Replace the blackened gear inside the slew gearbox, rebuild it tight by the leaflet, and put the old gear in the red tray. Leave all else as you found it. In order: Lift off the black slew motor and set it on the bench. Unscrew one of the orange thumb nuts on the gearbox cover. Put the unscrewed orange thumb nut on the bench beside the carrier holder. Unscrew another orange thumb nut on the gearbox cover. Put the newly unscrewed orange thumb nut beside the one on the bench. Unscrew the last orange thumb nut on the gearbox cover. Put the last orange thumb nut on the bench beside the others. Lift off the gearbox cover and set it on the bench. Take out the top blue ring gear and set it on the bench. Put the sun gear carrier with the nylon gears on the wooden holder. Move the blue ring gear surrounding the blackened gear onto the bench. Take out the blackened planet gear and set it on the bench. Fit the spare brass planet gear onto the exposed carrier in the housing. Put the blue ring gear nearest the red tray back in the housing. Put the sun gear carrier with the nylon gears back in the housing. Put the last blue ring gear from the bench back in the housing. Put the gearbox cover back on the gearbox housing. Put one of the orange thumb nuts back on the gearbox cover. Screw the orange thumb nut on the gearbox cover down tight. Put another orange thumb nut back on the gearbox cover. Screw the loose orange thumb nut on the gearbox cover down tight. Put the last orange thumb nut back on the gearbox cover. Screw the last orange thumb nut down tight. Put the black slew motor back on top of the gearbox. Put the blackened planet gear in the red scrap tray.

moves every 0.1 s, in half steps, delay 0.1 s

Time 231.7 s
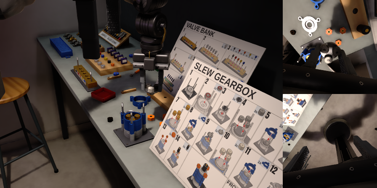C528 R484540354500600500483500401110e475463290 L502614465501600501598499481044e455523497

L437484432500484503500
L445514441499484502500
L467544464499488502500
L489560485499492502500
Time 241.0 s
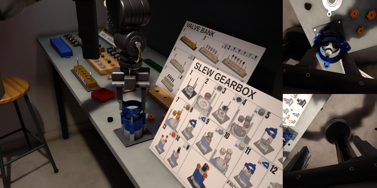C528 R484540354500600500483500401110e475463290 L490626450500600500600500494058e459529494

L500530500
hold
L498504499
hold
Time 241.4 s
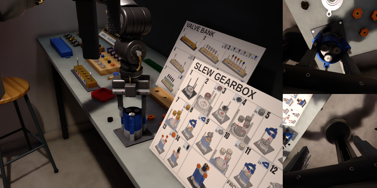C528 R484540354500600500483500401110e475463290 L490630451500600500600500494058e460531494

hold
L500502500
L500502500500500500511
hold
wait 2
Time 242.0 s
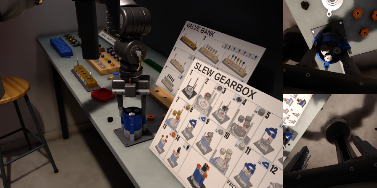C528 R484540354500600500483500401110e475463290 L489630450500600500600500494065e460531494

L500496500
L500478500
L500458500
L499442502
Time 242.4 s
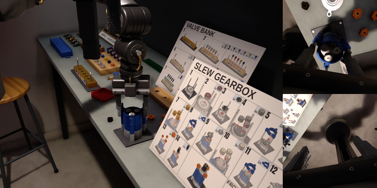C528 R484540354500600500483500401110e475463290 L490627451500600500600500494069e459529495

L498436509e481458507
L495454540e462470520
L492480574500500500495
L487502596
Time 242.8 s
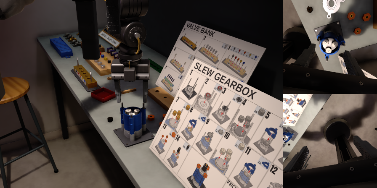C528 R484540354500600500483500401110e475463290 L489617456500600500600500494069e451524499

L487514602
L488528595500500500495
L490546580
L494568547503500500495e489528507
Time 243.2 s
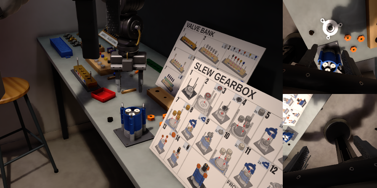C528 R484540354500600500483500401110e475463290 L486621476500600499600500494059e439529505

L499584520e513536498
L500580503501500498495e515544494
L500560500
L500532500
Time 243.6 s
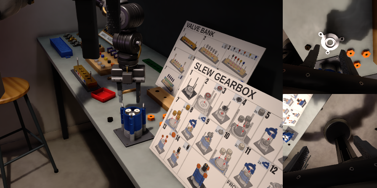C528 R484540354500600500483500401110e476463290 L486637480500600500600500494049e441537505

hold
L500500497500498500500
hold
L501500498500500500497
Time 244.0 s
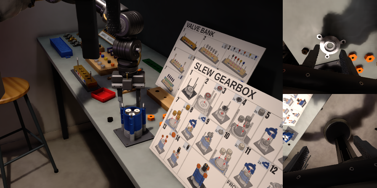C528 R484540354500600500483500401110e475463290 L486639480500600500600500495049e441537505

L500504500
L500518500
L500534500
L501536498500502500500
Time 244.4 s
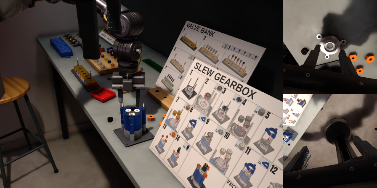C528 R484540354500600500483500401110e475463290 L486642480500600500600500494046e442539504

L501528498500502500495
L501514498
L498504499500500500495
hold
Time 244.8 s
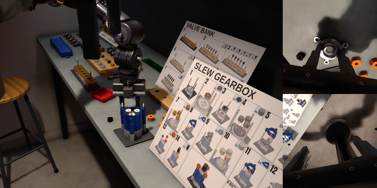C528 R484540354500600500483500401110e475463290 L486647480500600500600500493037e443541504

L500500500500500500495
L500500500
L500500500500500500495
L500494500
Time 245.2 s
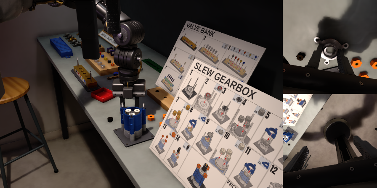C528 R484540354500600500483500401110e475463290 L486647480500600500600500493036e443541504

L500472500
L500444500
L498414499
L500394497e478452508
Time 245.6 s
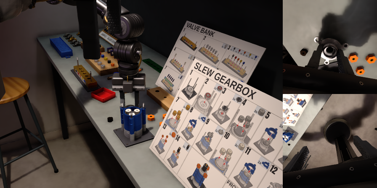C528 R484540354500600500483500401110e476463290 L486636480500600500600500493036e440536505

L501388490e482448506
L502396476
L506426443
L511460410e559468471
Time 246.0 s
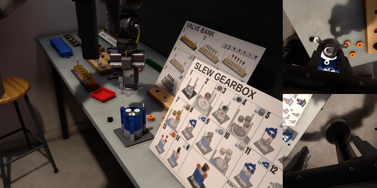C528 R484540354500600500483500401110e476463290 L487616475501600500600499494036e439528505

L515482389e579462459
L515492392e580470455
L510512417e566492459
L504530449
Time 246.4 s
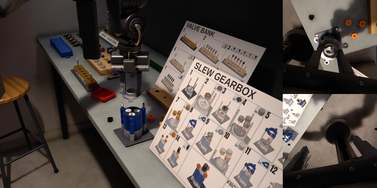C528 R484540354500600500483500401110e476463290 L490615454500600501600500493036e455522497

L501526477
hold
hold
L498498499
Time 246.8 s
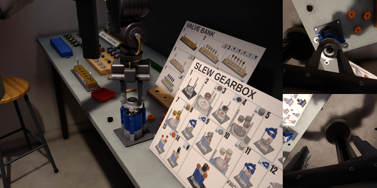C528 R484540354500600500483500401110e475463290 L490618451500600500600500493036e457524495

L500500497
L500506500
L500514500
L499516502
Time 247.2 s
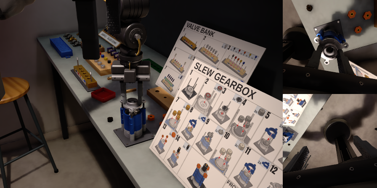C528 R484540354500600500483500401110e475463290 L490619451500600500600500493036e458525495

L500512500
L500506500
hold
hold
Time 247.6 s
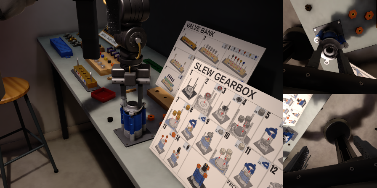C528 R484540354500600500483500401110e475463290 L490621451500600500600500493036e458526495

hold
L500508500
L500516500
L498516499
L498512499
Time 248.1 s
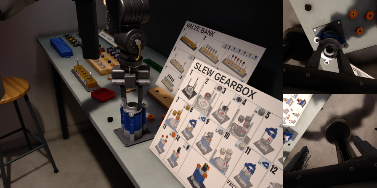C528 R484540354500600500483500401110e475463290 L490623451500600500600500493036e458527495

hold
L500502500
hold
hold
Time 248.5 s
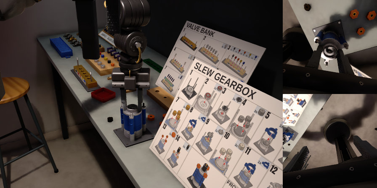C528 R484540354500600500483500401110e475463290 L490624451500600500600500493036e458528495

L500502500500500500511
hold
hold
hold
hold
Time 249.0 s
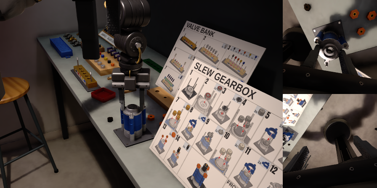C528 R484540354500600500483500401110e475463290 L490624451500600500600500493047e458528495

hold
L500488500
L500466500
L508452512500498500500
L523452535500496500500
L539472559500496500495
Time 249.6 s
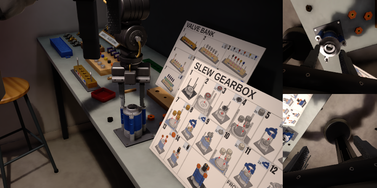C528 R484540354500600500483500401110e475463290 L491617453500600500600500494047e456524496

L551500577500496500500e489500507
L552528581500496500500e497510503
L549546575500494500495
L536566557
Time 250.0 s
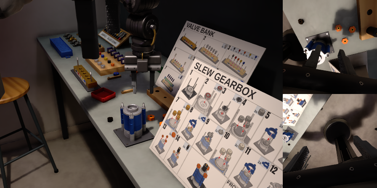C528 R484540354500600500483500401110e475463290 L501619468500600499600500497038e454526497

L520584530501496498496
L507588511501496498500
L502574501501496498500
L500548500
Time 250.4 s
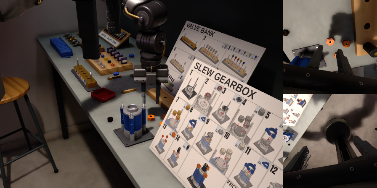C528 R484540354500600500483500401110e475463290 L505635474499600500600501501034e458535495

L498522499
hold
hold
hold
